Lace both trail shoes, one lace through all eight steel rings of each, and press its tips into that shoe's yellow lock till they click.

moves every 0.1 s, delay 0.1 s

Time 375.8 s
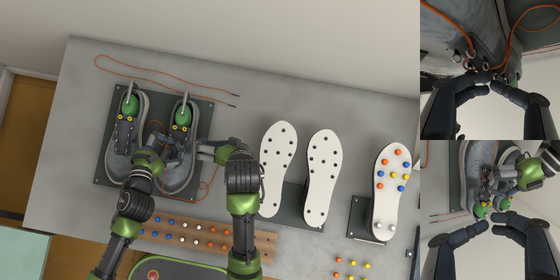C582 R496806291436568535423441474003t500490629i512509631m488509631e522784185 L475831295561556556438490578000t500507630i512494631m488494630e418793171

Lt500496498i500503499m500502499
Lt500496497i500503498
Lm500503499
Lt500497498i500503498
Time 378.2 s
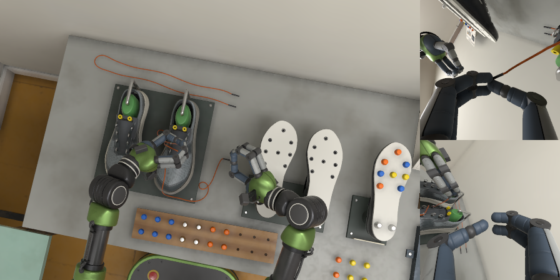C582 R515785284442502581553425540005t500489629i512511631m488510631e531791166 L485797291596505526475558578000t500505629i512495631m488495630e418793178

R499476486478504538500 L511432498488527497500
R498475485478500538500 L516432495491530502500
R496474485478497538500 L518433493492530505500t500498499i500503498m500502499
R494474484478496538500 L519435492493529505500
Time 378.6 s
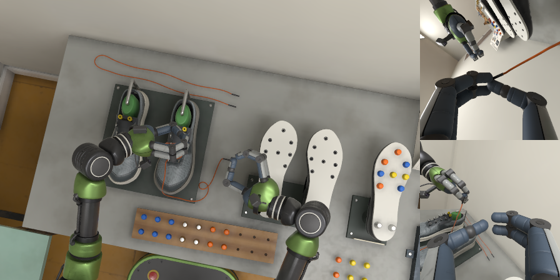C582 R515777279444499583578469553005t500489629i512511631m488510631e531791164 L489774290600505493501568574000t500505629i512495631m488495630e420787199

R493475484477495538500 L519437492494525505500t500497499
R493475484477495538500 L518442493495520503500
R492474484478494538500 L515448493497514503500t500498499
R492474484478494538500 L512458494498509502500t500499499i500502498
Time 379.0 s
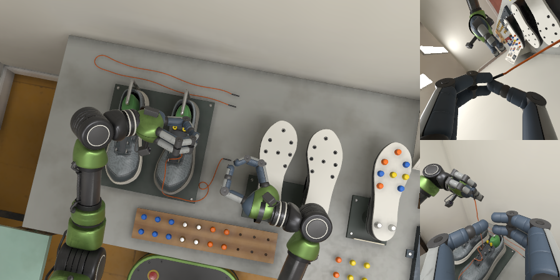C582 R513768274440497580578521559005t500489629i512511631m488510631e530792161 L496754287594508468516573567000t500504629i512495631m488496630e425777218

R491474485478494538500 L509468495
R489474489478495538500
R484474495479495536500 L501496499
R477479509484496528500
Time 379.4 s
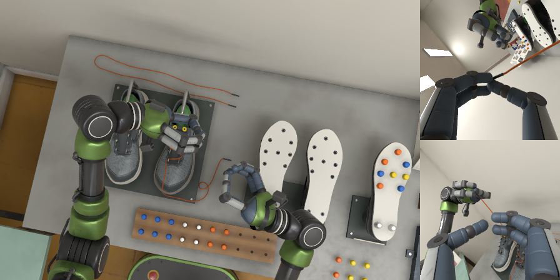C582 R509759271438491578555566551005t500489629i512511631m488510631e527793156 L498746286593509464518573565000t500504628i512495631m488496630e427773222

R472484522490497518500
R472490529 L499501499
R477494527498500503500
R485497517
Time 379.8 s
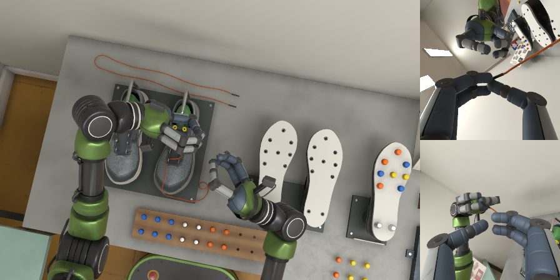C582 R500755279437489577542579546005t500489629i512511631m488510631e526792160 L498747286593509464518574565000t500504628i512495631m488496630e427773222

R493498507
hold
hold
hold
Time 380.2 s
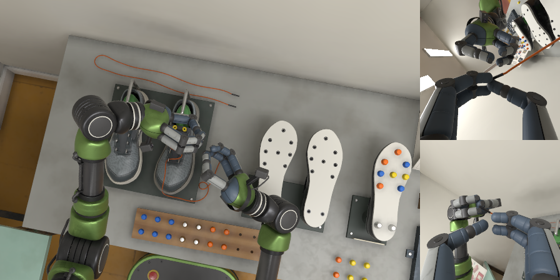C582 R498755281438489577542579545005t500489629i512511631m488510631e526792162 L498747286593509464518573565000t500504628i512495631m488496630e427774222

hold
hold
hold
hold
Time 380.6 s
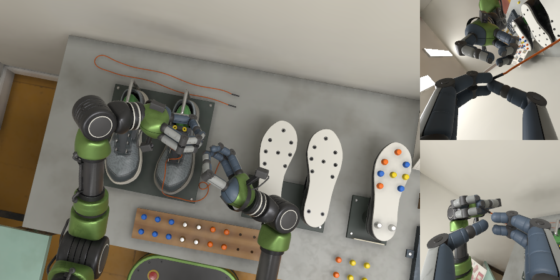C582 R498755281438489577542579545005t500489629i512511631m488510631e526792162 L498747286593509464518573565000t500504628i512495631m488496630e427774222

hold
hold
hold
hold
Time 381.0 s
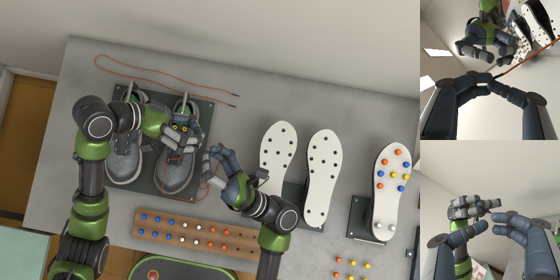C582 R498755281438489577542579545005t500489629i512511631m488510631e526792162 L498747286593509464518573565000t500504628i512495631m488496630e427774222

R498500502505494500500
R496500506510488501500
R496500510513483502500
R495500511513482502500
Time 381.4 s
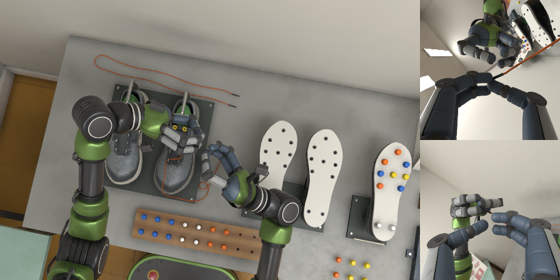C582 R497755282430482569536575556005t500489629i512511631m488510631e528790170 L498747286593509464518573565000t500504628i512495631m488496630e427774222

R492498511510486501500
R490496509506491500500
R491496505
hold
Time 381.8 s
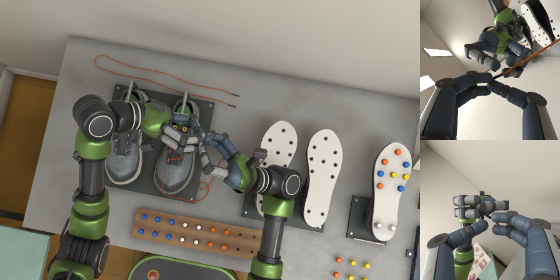C582 R494754286422475557526569567005t500489629i512511631m488510631e529786180 L498747286593509464518574565000t500504628i512495631m488496630e427774222

hold
Rt500504500i500496500m500495500
Rt500505500i500495500
Rt500505500i500495500m500495500
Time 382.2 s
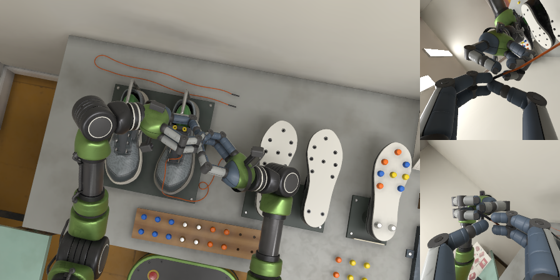C582 R494754286421475557527569567000t500491629i512508631m488507631e529786181 L498747286593509464518573565000t500504628i512495631m488496630e427774222

Rt500505500i500495500m500494500
Rt500505500i500495500m500494500
Rt500505500i500494499
Rt500502498i500497498m500498498
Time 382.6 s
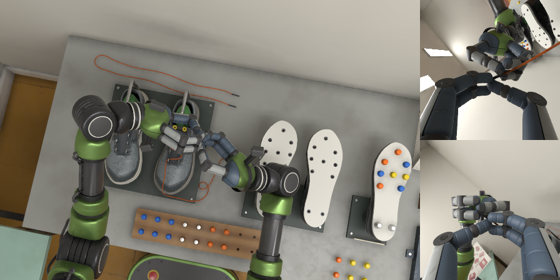C582 R494754286421475557527570567000t500495631i512505632m488503632e529786181 L498747286593509464518573565000t500504628i512495631m488496630e427774222

Rt500505497i500495497m500496497
Rm500495497
Ri500495497
hold
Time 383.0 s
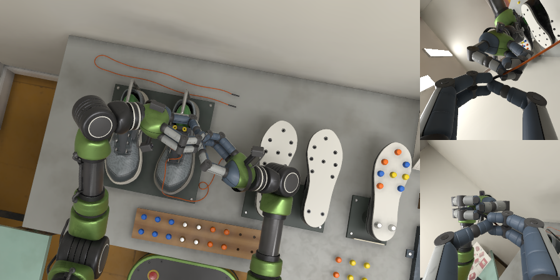C582 R494754286421475557527570567000t500496630i512505632m488503631e529786181 L498747286593509464518573565000t500504628i512495631m488496630e427774222

hold
hold
hold
R499499498
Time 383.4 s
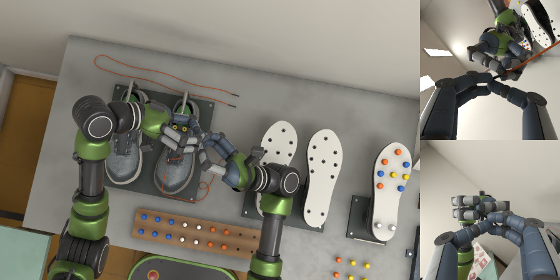C582 R494754286421475557527570567000t500496630i512505632m488503632e529786181 L498747286593509464518573565000t500504628i512495631m488496630e427774222

hold
hold
hold
hold
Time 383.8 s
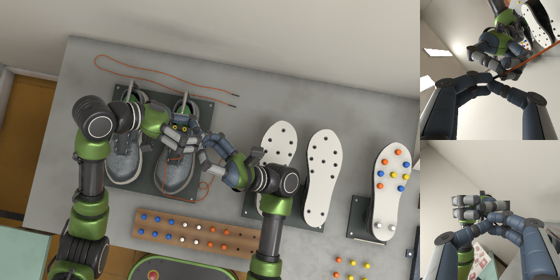C582 R494754286421475557527570567000t500496630i512505632m488503632e529786180 L498747286593509464518573565000t500504628i512495631m488496630e427774222

hold
hold
hold
R500499500
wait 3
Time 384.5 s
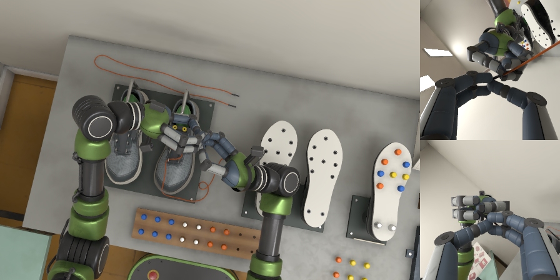C582 R494754286421475557527570567000t500496630i512505632m488503632e529786181 L498747286593509464518573565000t500504628i512495631m488496630e427774222

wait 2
Rt500501498i500498497m500499498
Rt500496499i500502498m500504499
Rt500493500i500505499m500507499
Ri500506499m500507499
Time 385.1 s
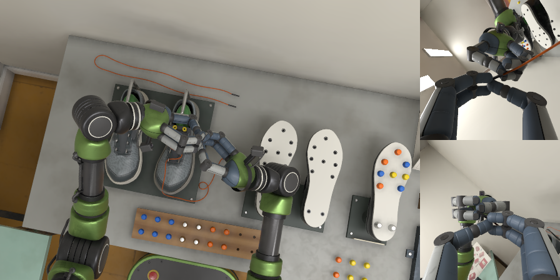C582 R494754286421475557527570567000t500494629i512505631m488504631e529786181 L498747286593509464518573565000t500504628i512495631m488496630e427774222

Rt500495501m500505500
hold
Ri500501500
hold
hold
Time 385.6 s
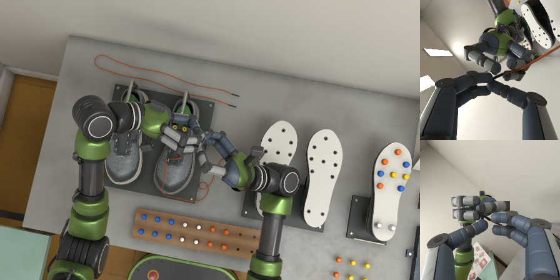C582 R494754286421475557527570567005t500488630i512511630m488510630e529786181 L498747286593509464518573565000t500504628i512495631m488496630e427774222

hold
R500499498
R500498497
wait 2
R499499499
Rt500505500i500496500m500496500
Ri500495500m500495500
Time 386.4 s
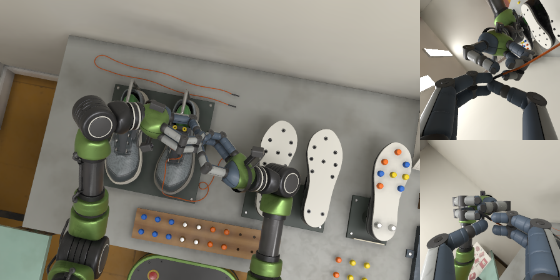C582 R494753286421475557527570567004t500489630i512510630m488510630e529786180 L498747286593509464518573565000t500504628i512495631m488496630e427774222

Rt500505500
Rt500505500i500495500m500495500
Rt500505500i500495500m500495500
Rt500503500i500498500m500495500
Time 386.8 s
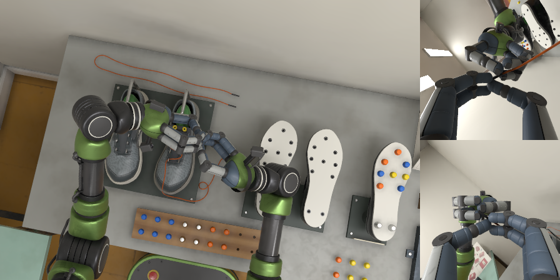C582 R494753286421475557527570567000t500495630i512506631m488504631e529786180 L498747286593509464518573565000t500504628i512495631m488496630e427774222

Rt500502498m500499499
Rt500505497i500496498m500497498
Rt500505496i500495497
Rt500505497
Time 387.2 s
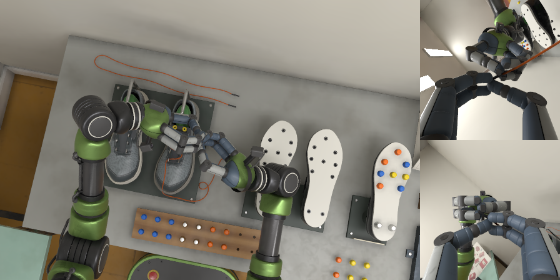C582 R494753286421475557527570567000t500496630i512505632m488504631e529786180 L498747286593509464518573565000t500504628i512495631m488496630e427774222

hold
hold
hold
R500499499
R501499500
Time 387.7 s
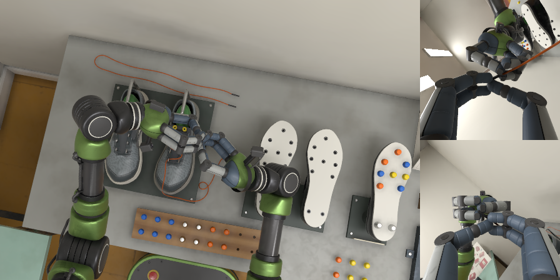C582 R494754286421475557527570567000t500496629i512505632m488504631e529786180 L498747286593509464518573565000t500504628i512495631m488496630e427774222

hold
hold
hold
Lt500499500
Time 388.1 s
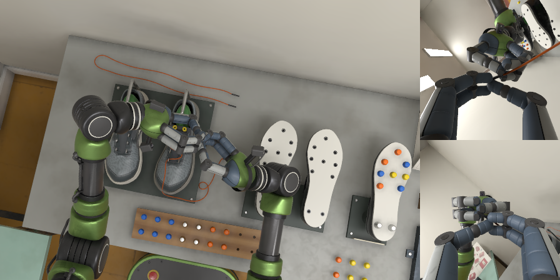C582 R494754286421475557527570567000t500496629i512505632m488504631e529786181 L498747286593509464518573565000t500504628i512495631m488496630e427774222

Lt500501500i500501499m500500499
Lt500504501i500498499m500497500
Lt500506501i500496500m500495501
Lt500506501i500496499
Li500496500
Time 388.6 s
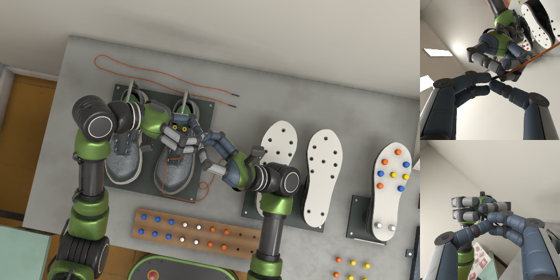C582 R494753286421475557527570567000t500497629i512505632m488504631e529786181 L498747286593509464518573565000t500509629i512492631m488492631e427774222

Lt500503501i500498500
Lt500503501m500499500
R500500499 L498499499
R504502498500500498500 L492499502
R508506500499500494500 L484499505
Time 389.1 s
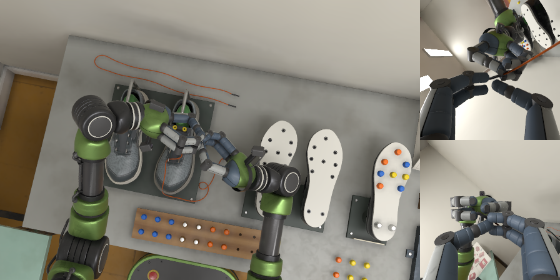C582 R494754286421476557527569567000t500496629i512505632m488504631e529786181 L497747286593509464518573565005t500512630i512490631m488490631e427773222

R506511512497500485500 L476501508501498500500t500499500
R501516526495501477500 L470505510502495501500
R496521535493501471500 L466512512504490502500
R494526535491500469500 L462520513506485504500t500499500
